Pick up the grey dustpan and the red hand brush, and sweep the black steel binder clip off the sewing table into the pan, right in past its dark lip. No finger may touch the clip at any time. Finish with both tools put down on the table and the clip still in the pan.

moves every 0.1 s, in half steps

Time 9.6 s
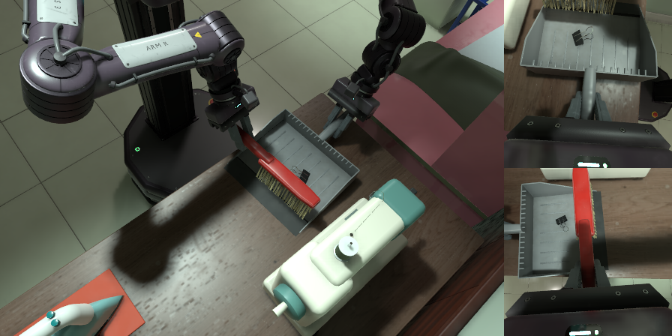C563 R507700367532589467428500430022e439614340 L564712386466588467431500572022e583636481

R424494429
R426502431e363504505
R436506440e382502515
R456518458498502499500e425506516
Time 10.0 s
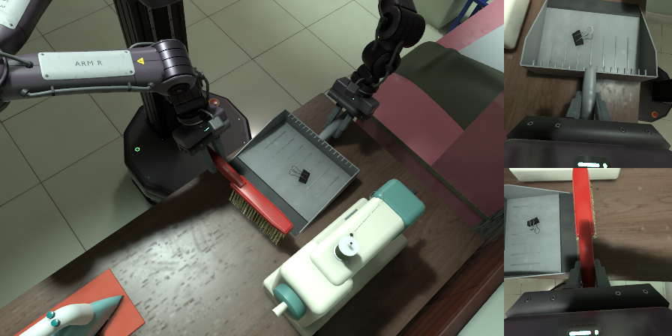C563 R492701353532589467428500430022e410613341 L564712386466588467431500572022e583636481

R477530479
R491534493
R498528499
R499514502 L499500502
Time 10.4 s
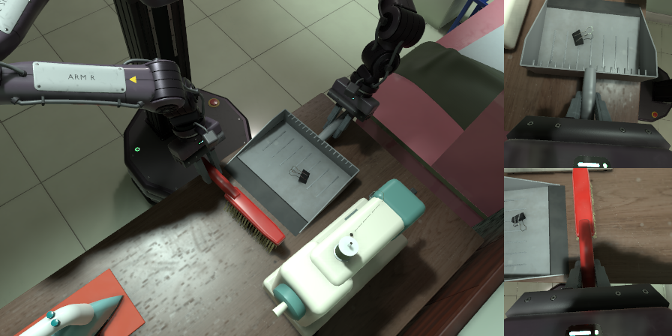C563 R491708351531589467428500431022e406616342 L564713386466588467431500572022e583636481

hold
hold
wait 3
R501496502
hold
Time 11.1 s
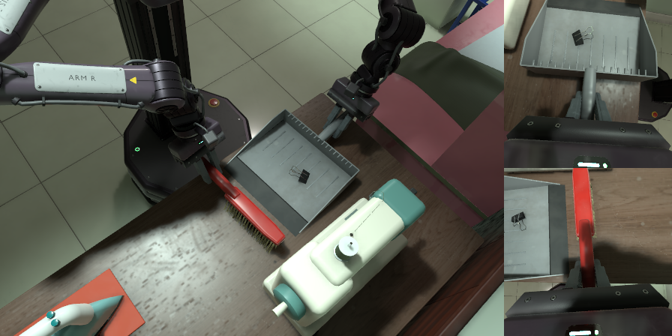C563 R491708351531589467428500431022e406616342 L564713386466588467431500572022e583636481

hold
hold
R502498501500500500534 L499502502501500498534
hold
R499500502
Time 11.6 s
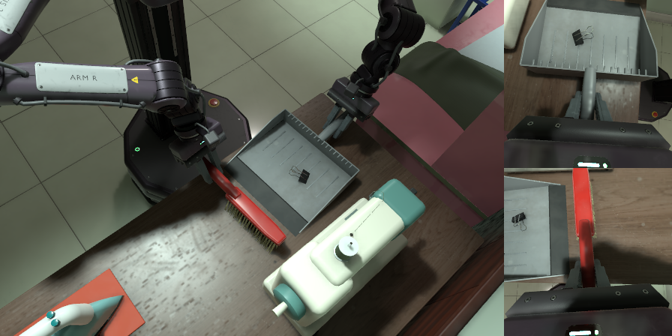C563 R491708351531589467428500431022e406616342 L564713386466588468431500572024e583636481

hold
hold
hold
hold
hold
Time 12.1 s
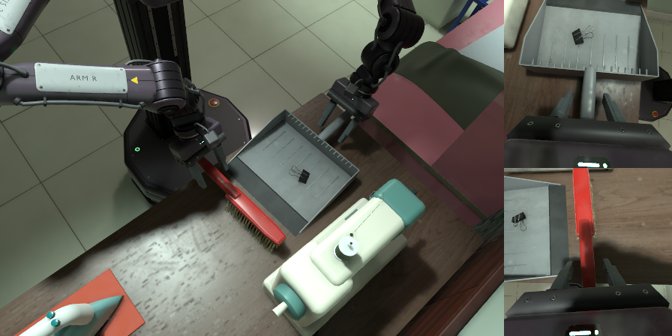C563 R491708351531589467428500431056e406616342 L564713386467589468431500572056e583636481

R497492503 L501492502
R492480508 L504480507
R486458515 L511458513
R481434522 L519434522
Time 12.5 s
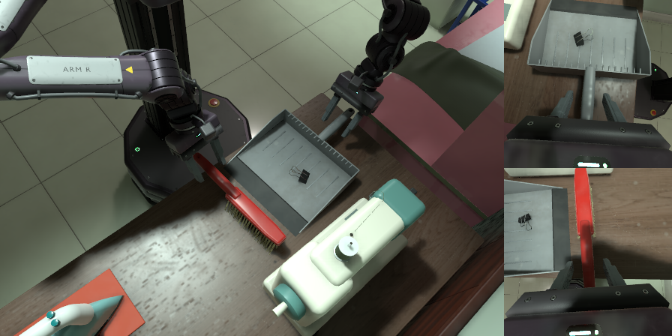C563 R489702353531589467428500431056e404614342 L566707388467589468431500572056e584634483

R482418520 L519416522
R488412513e496460499 L511410513e512460508
R492424506e502462499 L505424505e511460497
R498446501 L501448502e509464496
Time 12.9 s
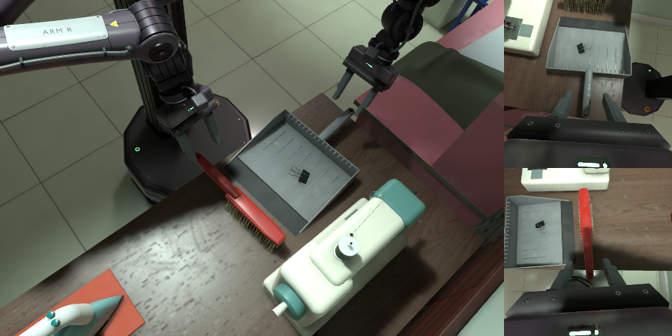C563 R487685355531589467428500431056e402607343 L568689390467589468431500572056e587625486

R498470501 L499472502
L498488501
L498496501
hold
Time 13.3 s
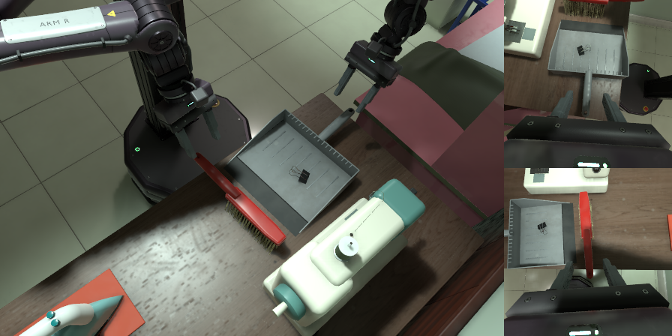C563 R487682355531589467428500431056e403605343 L568687390467589468431500572056e587622486

hold
hold
hold
hold
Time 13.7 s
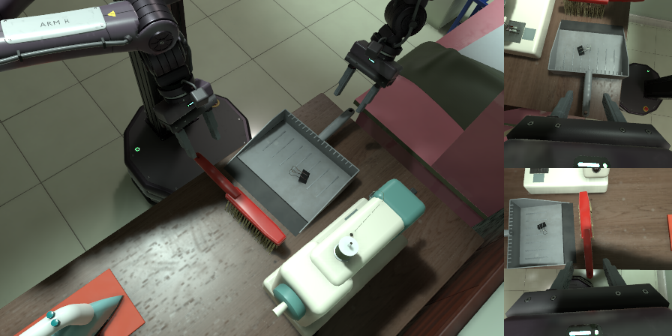C563 R487682355531589467428500431056e403605343 L568687390467589468431500572056e587622486

hold
hold
hold
hold
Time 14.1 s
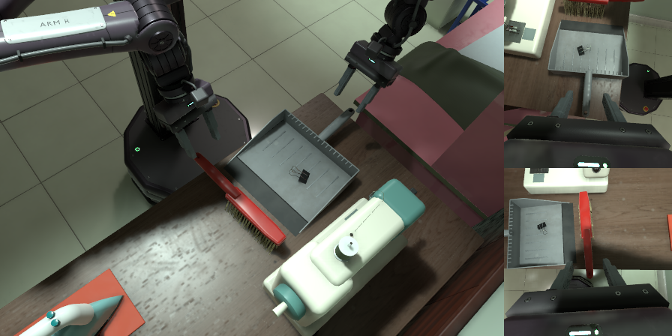C563 R487682355531589467428500431056e403605343 L568687390467589468431500572056e587622486

done
